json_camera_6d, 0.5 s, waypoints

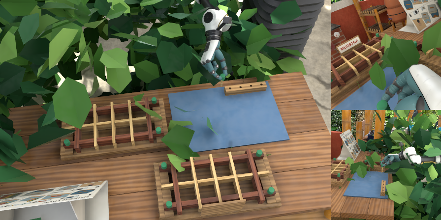R 221 -137 1294, 54 83 16, -76 56 -33, 5, tips 15 34 124, 15 63 125, 7 45 63, -10 42 56, -22 41 51. Base. Camera 1172, -4 -54 -84
{"arm": {"position": [0.221, -0.137, 1.294], "rotation": [0.360, -0.055, -0.932, -0.763, 0.558, -0.327], "gripper": 0.005, "thumb": [0.015, 0.034, 0.124], "index": [0.015, 0.063, 0.125], "middle": [0.007, 0.045, 0.063], "ring": [-0.010, 0.042, 0.056], "little": [-0.022, 0.041, 0.051]}, "base": [0.000, 0.000, 0.000]}

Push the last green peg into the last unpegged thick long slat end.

{"arm": {"position": [0.093, -0.114, 1.274], "rotation": [0.360, -0.054, -0.931, -0.765, 0.554, -0.328], "gripper": 0.000, "thumb": [0.016, 0.046, 0.120], "index": [0.017, 0.052, 0.122], "middle": [0.007, 0.045, 0.063], "ring": [-0.010, 0.043, 0.056], "little": [-0.021, 0.041, 0.052]}, "base": [0.000, 0.000, 0.000]}
